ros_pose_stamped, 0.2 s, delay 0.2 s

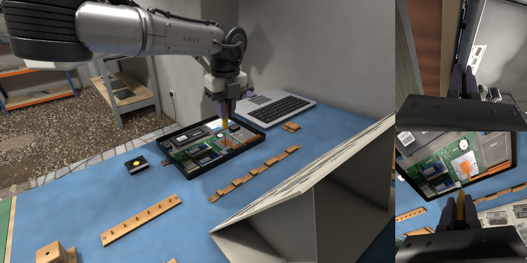R 581 -169 141, 0 0 -100, 82 58 0, 16. L 639 231 12, 75 -66 0, 0 0 100, 5. Base. Camera 659 -672 406, -26 80 -54, 96 26 -7
right_pose: {position: {x: 0.5809, y: -0.1689, z: 0.1415}, orientation: {x: 0.460, y: 0.888, z: -0.001, w: 0.003}}
right_gripper: {position: 0.0161}
left_pose: {position: {x: 0.6391, y: 0.2310, z: 0.0123}, orientation: {x: 0.645, y: 0.293, z: 0.292, w: 0.643}}
left_gripper: {position: 0.0046}
base: {forward: 0.0000, left: 0.0000, turn_left: 0.000}

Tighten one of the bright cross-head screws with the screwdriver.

right_pose: {position: {x: 0.5803, y: -0.1709, z: 0.1412}, orientation: {x: -0.015, y: 1.000, z: 0.000, w: 0.002}}
right_gripper: {position: 0.0000}
left_pose: {position: {x: 0.6392, y: 0.2310, z: 0.0124}, orientation: {x: 0.644, y: 0.291, z: 0.294, w: 0.644}}
left_gripper: {position: 0.0000}
base: {forward: -0.0001, left: 0.0002, turn_left: 0.000}
